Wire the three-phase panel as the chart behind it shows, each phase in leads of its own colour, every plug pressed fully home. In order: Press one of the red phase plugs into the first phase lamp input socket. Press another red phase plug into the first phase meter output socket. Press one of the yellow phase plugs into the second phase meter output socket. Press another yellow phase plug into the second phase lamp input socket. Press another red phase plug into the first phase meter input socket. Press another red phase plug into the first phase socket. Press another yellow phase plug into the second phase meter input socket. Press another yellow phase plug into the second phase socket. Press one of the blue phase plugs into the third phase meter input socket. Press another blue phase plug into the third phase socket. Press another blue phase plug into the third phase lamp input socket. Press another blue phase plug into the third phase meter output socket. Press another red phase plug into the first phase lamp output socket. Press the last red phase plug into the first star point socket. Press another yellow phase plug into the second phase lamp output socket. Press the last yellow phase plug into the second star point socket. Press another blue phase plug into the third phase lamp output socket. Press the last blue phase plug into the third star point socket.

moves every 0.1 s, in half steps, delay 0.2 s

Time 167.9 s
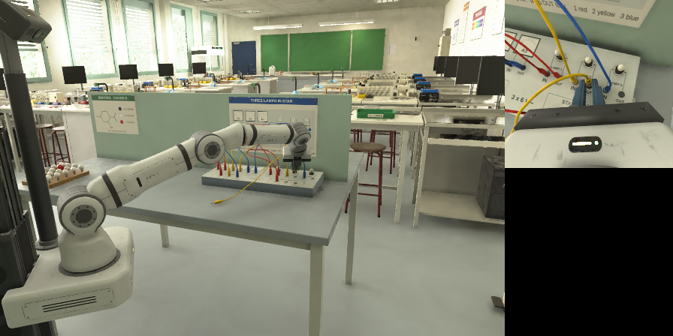C517 R545610610503577564600500495010e463564526

R500510500
R500510500
R500510500
R498512499
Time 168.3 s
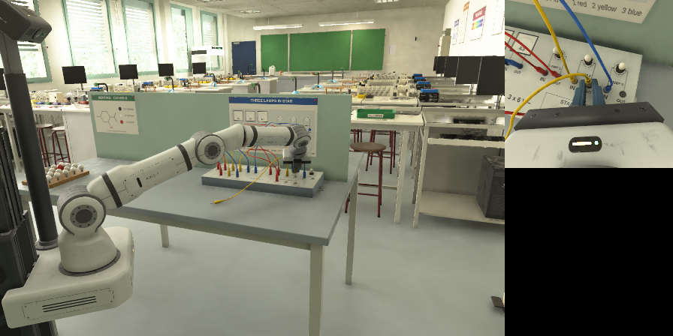C517 R545612610503577564600500495010e463564526

R498516499
R501516498
R501516498
R501516498
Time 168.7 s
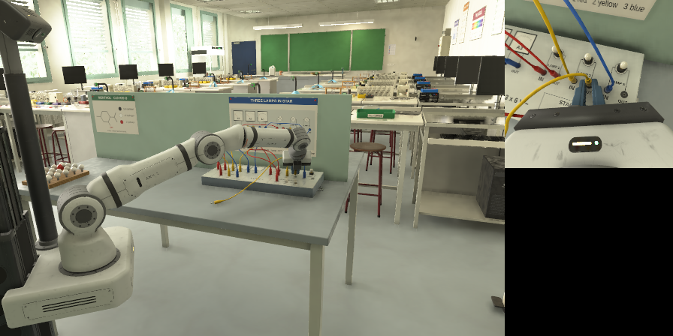C517 R545614610503576565600500495010e463564526

R501518498
R501520498
R501522498
R501524498
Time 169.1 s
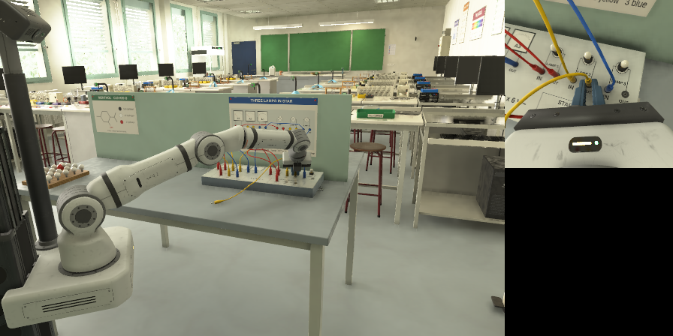C517 R545615610503576565600499496010e463564526

hold
hold
R500510500
R498504499497500501513
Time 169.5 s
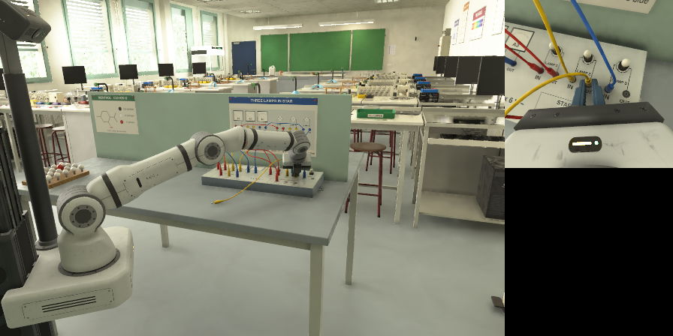C517 R545616610503576565600500496010e463564526

hold
R498502499
R500498500
R499494496
